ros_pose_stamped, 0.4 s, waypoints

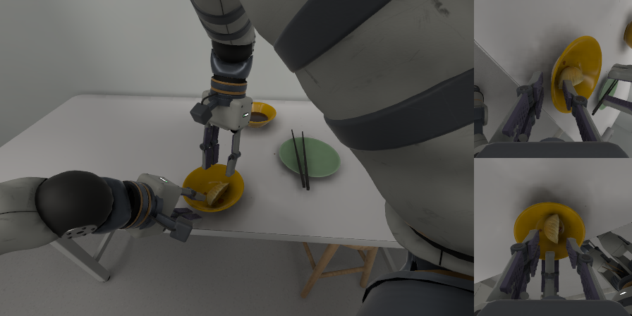R 386 -240 850, -7 23 -97, -96 -27 0, 41. L 368 -152 795, 16 -61 -78, 20 -75 63, 30. Camera 119 -55 1158, 56 -49 -67, -66 -75 0
right_pose: {position: {x: 0.3861, y: -0.2403, z: 0.8495}, orientation: {x: -0.790, y: 0.601, z: 0.098, w: 0.073}}
right_gripper: {position: 0.0411}
left_pose: {position: {x: 0.3683, y: -0.1517, z: 0.7953}, orientation: {x: 0.935, y: 0.122, z: 0.044, w: 0.331}}
left_gripper: {position: 0.0296}

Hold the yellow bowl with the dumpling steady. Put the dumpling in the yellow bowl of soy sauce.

right_pose: {position: {x: 0.3839, y: -0.2257, z: 0.8062}, orientation: {x: -0.790, y: 0.601, z: 0.098, w: 0.073}}
left_gripper: {position: 0.0000}
